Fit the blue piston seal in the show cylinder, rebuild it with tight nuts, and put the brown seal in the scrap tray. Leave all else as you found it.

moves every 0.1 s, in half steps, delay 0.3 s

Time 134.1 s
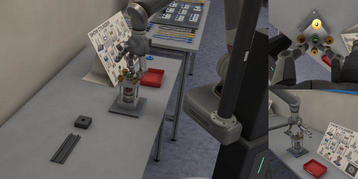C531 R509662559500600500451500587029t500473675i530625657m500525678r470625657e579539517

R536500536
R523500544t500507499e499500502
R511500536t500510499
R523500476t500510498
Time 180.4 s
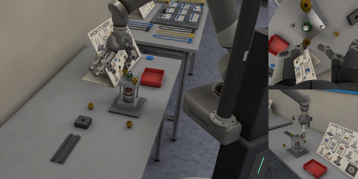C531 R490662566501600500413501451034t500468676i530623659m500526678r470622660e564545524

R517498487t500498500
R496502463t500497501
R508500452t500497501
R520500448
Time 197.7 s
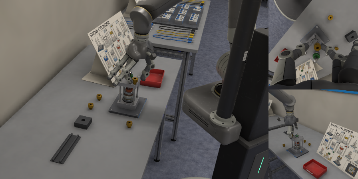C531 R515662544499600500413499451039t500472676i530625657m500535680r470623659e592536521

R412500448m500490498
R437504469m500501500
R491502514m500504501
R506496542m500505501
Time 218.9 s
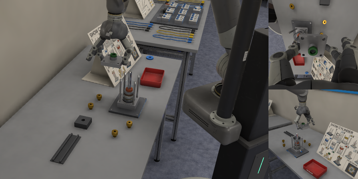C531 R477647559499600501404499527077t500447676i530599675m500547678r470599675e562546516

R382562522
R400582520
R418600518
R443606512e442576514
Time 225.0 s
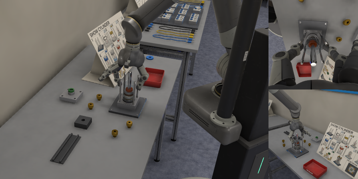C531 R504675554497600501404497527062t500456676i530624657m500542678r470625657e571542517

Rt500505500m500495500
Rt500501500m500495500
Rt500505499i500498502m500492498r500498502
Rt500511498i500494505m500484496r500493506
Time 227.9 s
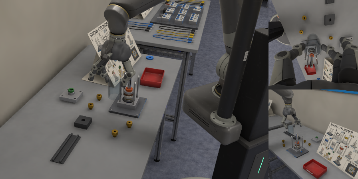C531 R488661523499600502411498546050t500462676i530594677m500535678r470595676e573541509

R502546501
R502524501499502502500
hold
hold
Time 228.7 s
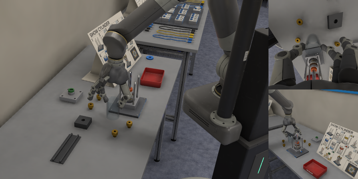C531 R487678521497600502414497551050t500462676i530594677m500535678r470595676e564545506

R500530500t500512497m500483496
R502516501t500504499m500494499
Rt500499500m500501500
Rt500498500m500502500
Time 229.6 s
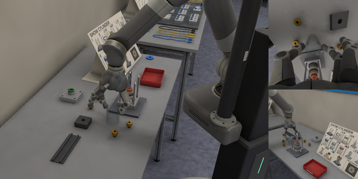C531 R488686521497600502414497551057t500459676i530594677m500539678r470595676e559548505

Ri500516489r500516489
Ri500511491r500511491
Ri500506495r500506495
Ri500503497r500502498
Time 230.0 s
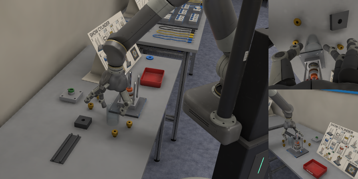C531 R488686521497600502414497551070t500453676i530618663m500545678r470618663e559548505

hold
Ri500501499r500505496
R500498500
R500488500
R500476500
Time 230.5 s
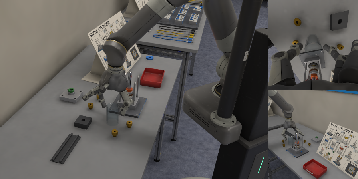C531 R488686521497600502414497551070t500452676i530624657m500545678r470621660e559548505

R500464500
R501450503t500504500m500496500e529486502
R504424508500494500500t500505500m500495500e547478510
R509400518500488500500e562472524
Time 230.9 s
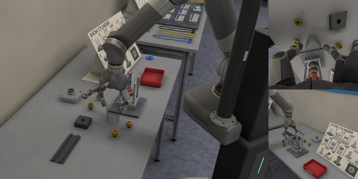C531 R488682521497600502414497551070t500452676i530624657m500545678r470625657e562546506

R522396541500484500500t500502500m500497500r500499501
R532408566501482498500t500506500i500496504m500491499r500497503
R544434587501480498500t500502500i500500501m500497500r500499500
R550460600501480498500t500507499i500496503m500491498r500498502
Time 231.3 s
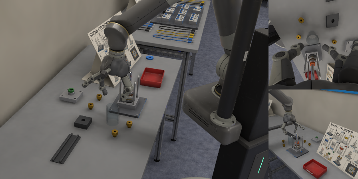C531 R489664524496600502411496546062t500456676i530624657m500541678r470625657e576540511

R552490605501484498500t500499500i500501498m500503501r500502498
R547522597501486498500i500503497m500504501r500505496
R528572559i500505496r500504497
R509612518
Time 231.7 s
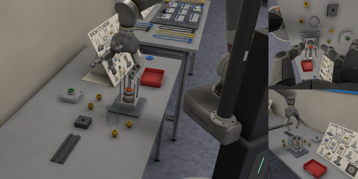C531 R500651547496600501405496531050t500461675i530619662m500534677r470621660e586537519

R500620500i500505496e419524484
R500606500502500501500i500502498e424526486
R503578499
R501552498t500504500m500495500
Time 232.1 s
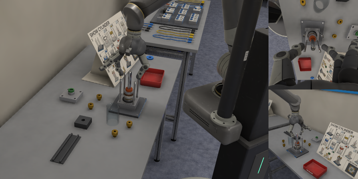C531 R504669554497600501404497527058t500458676i530623659m500539678r470625657e574541518

R499524497t500505500
R500506500m500495500
Rt500505500m500495500
Rt500505500m500495500
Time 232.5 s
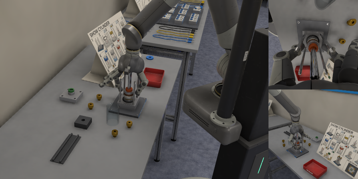C531 R504684554497600501404497527055t500460676i530622660m500537678r470624658e565544517

Rt500505500m500495500
Rt500501500m500494500
Rt500502499m500495498
Rt500507498i500499500m500489496r500497502
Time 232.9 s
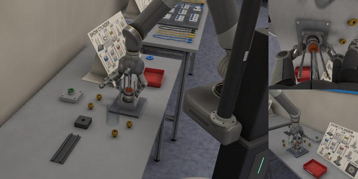C531 R504684554496600501404496527043t500465676i530622660m500531679r470624658e565544517

Rt500512497i500495504m500483495r500493506
Rt500513497i500492506m500483495r500491508
Ri500494505r500493506
Ri500496503r500494504
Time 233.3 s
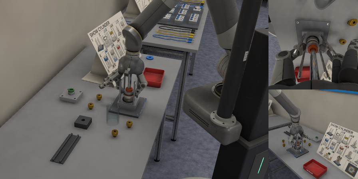C531 R504684554496600501404496527041t500465676i530617663m500529678r470619662e565544517

Ri500498501r500495503
Rr500497502
R500496500
R500476500i500496502r500503498
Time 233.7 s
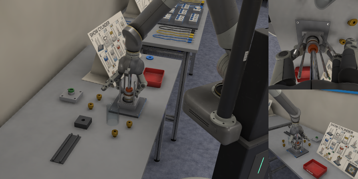C531 R504684554496600501404496527040t500466676i530609670m500529678r470606672e565544517

R500452500i500495503
R502422501i500494503
R500400500i500495503
R500380500
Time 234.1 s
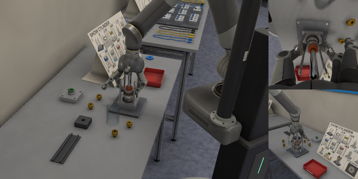C531 R504677554496600501404496527040t500466676i530605672m500529678r470605672e569542517

R496376494i500496502
R468412463
R438456428
R422486407
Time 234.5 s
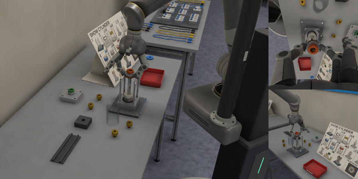C531 R503654554495600501404495527040t500466676i530600674m500529678r470605672e586537520

R421500405i500498500e443514463
R422506407500502500500e438518459
R420512406i500497501e438522459
R422518407497502501500e438528459
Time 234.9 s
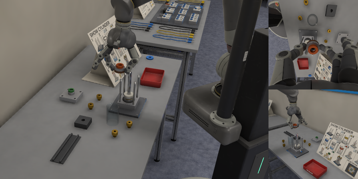C531 R488649536497600502404496527040t500466676i530597675m500529678r470605672e579539514

R424524408
R425534410
R427544413
R431558419
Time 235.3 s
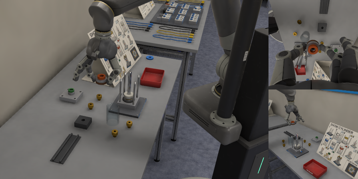C531 R469653513497600501404497529040t500466676i530594676m500529678r470605672e564546505

R437570425499502504500
R448586437
R460596452e445556464
R472594471
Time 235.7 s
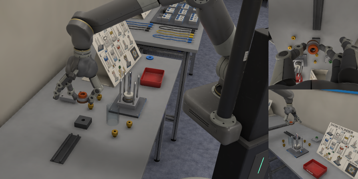C531 R456665497497600501404497529040t500466676i530594676m500529678r470605672e549557495

R484584484
R493562495
R498540499499502502500
R501518503
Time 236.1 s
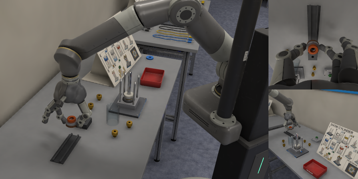C531 R449685488497600501405497530040t500466676i530594676m500529678r470605672e538568489

hold
hold
hold
hold
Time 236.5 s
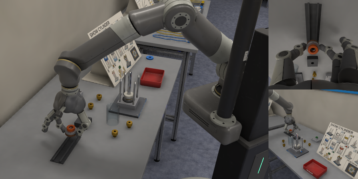C531 R449691488497600501405496531040t500466676i530594676m500529678r470605672e536571489

R500516500500498500500
R500534500500496500500
R500536500500496500500
R502528501t500509498m500488497r500502499
R502514501499498502500t500503499m500496499r500501500
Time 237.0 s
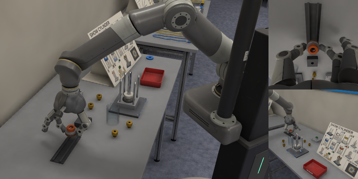C531 R449693488496600501405496530040t500466676i530594676m500529678r470605672e535572489

Rt500499500m500501500
Rt500498500m500502500
Rt500497500m500503500
Rt500495500m500503500
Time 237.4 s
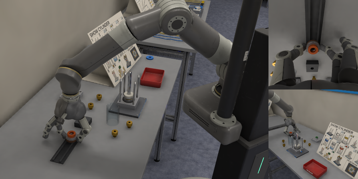C531 R449698488496600501404496528042t500466676i530594676m500530678r470606672e533573489

Rt500493500i500515492m500507500r500509494
Rt500496500i500520489r500515489
Ri500522486r500511492
Ri500515489r500506495
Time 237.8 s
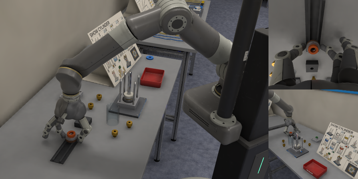C531 R449698488496600501404496528053t500460676i530602673m500536678r470609670e534573489

Ri500511491r500507494
Ri500507494r500507493
Rr500506494
hold
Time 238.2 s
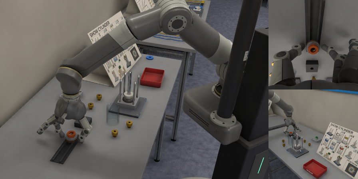C531 R449698488496600501404496528057t500459676i530621659m500539678r470620661e534573489

Ri500501499
Rt500499500r500501500
Rt500492503i500501500m500508502
Rt500475505m500524504
Rt500460503m500539502
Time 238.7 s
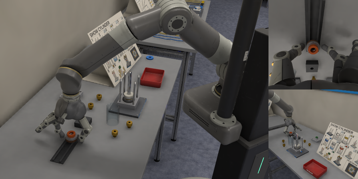C531 R449698488496600501404496528057t500459676i530624657m500539678r470624657e534573489

Rt500458498m500541498
Rt500470496m500529496
hold
Rt500492497
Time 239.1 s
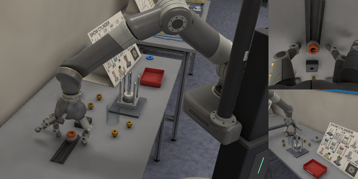C531 R449698488496600501404496528115t500431681i530625657m500569682r470625657e534573489

hold
R500498500
R500486500
R500470500
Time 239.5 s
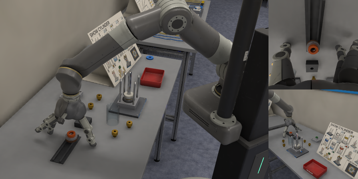C531 R449698488496600501404496528152t500409677i530625657m500590678r470624657e534573489

R500454500t500499500
R501440503t500505500m500496500
R503414510501508498500t500511500m500489500
R509390518501516498500t500503501i500499500m500496501e540458506
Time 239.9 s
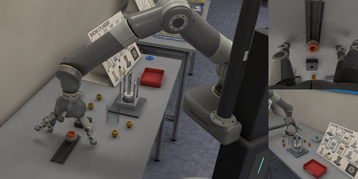C531 R449692488496600501404496528152t500407676i530625657m500590678r470624657e536571489

R517382536500520500500t500501499i500500499m500500499e547452512
R525390555501522498500t500507499i500501499m500494499
R532404577501524498500t500511499m500490499
R540420590501526498500t500510500m500489500
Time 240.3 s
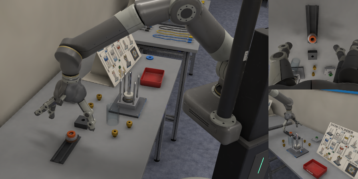C531 R451670493495600501407495537148t500413676i530623658m500584679r470624657e544561492

R547436601501526498500t500508500m500489500
R549450608501526498500t500506500m500488500
R550464613501528498500t500506500m500489500
R551472615501530498500t500507500m500489500
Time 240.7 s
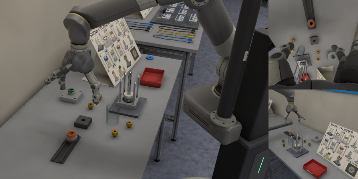C531 R459652511496600502416495554124t500425676i530625656m500571678r470624657e555551500

R551480615501530498500t500507500m500488500e520486526
R549486615501530498500t500508500m500488500
R551492615501532498500t500509500m500488498
R553496616501532498500t500509500m500488492
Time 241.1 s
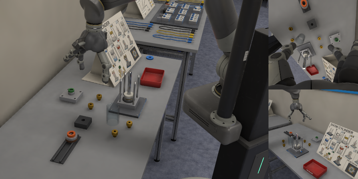C531 R469645534496600503428495569105t500431676i530625657m500559678r470624657e563546508

R551498615501532498500t500509500m500488487
R549498615501532498500t500509500m500495493
R550500613500532500500t500509500m500496493
R551500613500532500500t500509497m500498495e485508524
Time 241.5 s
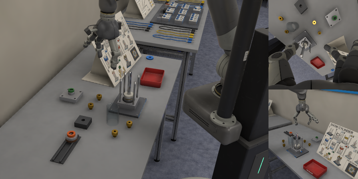C531 R480644559498600503447496585080t500440676i530625657m500543673r470624657e565544514

R551500613501534498500t500511491
R550502613503534499500t500512486
R549500615502532501500t500509492i500499501m500498499
R551500615500532500500t500503502i500496504m500493498r500498502
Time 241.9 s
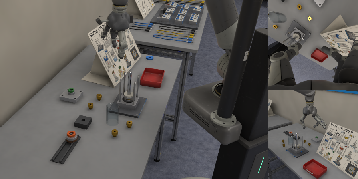C531 R493644588499600503473497596061t500452674i530625657m500536663r470624657e561546521

R551500615500532500500t500499501i500499500m500501500r500500499
R549500615502532501500t500501495i500501499m500502500
R551502613502532501500t500501495m500504501r500502498
R551506613502532501500t500500496r500503497e467538563
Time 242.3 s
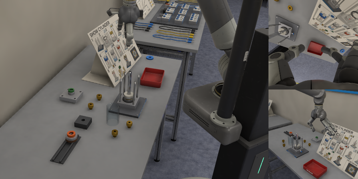C531 R502644610500600502495498600049t500460667i530623658m500533661r470624658e555550531

R550510613502532501500r500503497
R550516613502530501500t500500498r500505496
R551524613502530501500
R550532613502530501500r500505496
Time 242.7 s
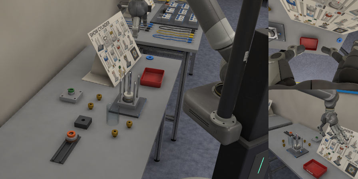C531 R513645636501600503520497598051t500462662i530625656m500536662r470621661e548559546

R547544608502528501500r500504497
R547554603502526501500r500502498
R540570597502526501500
R535586587504526501500
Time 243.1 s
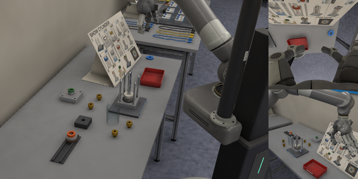C531 R524651661502600502542497591051t500462660i530625656m500536662r470624658e546572567

R531600570504524501500
R523608555504522501500e502574549
R513606536504518501500e494566534
R505596521502514501500e495552520
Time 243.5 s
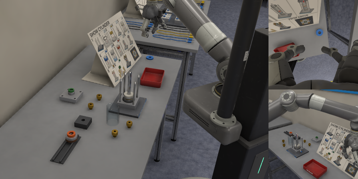C531 R534671683503600501561497579051t500462660i530625656m500536662r470623659e549590585

R501570509504512501500e490534509
R499546502504508501500
R498522499
hold
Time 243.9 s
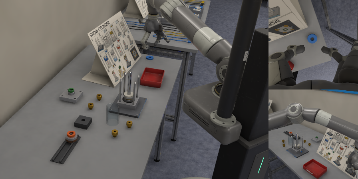C531 R536690688503600501570497572051t500462660i530625656m500536662r470623659e548603591

hold
hold
hold
hold
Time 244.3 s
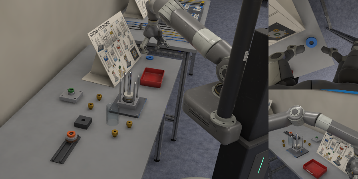C531 R536694688502600502571497570051t500462660i530625656m500536662r470623659e548604591

R497522497
R495542496
R494548498
R496538499t500504498m500496498r500502498
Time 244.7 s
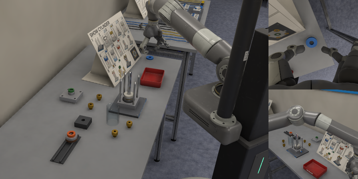C531 R536696688502600502571497570051t500462660i530625656m500536662r470623659e547604591

R498520499t500505498m500495498
Rm500495498
R500500500m500497499
Rm500494500
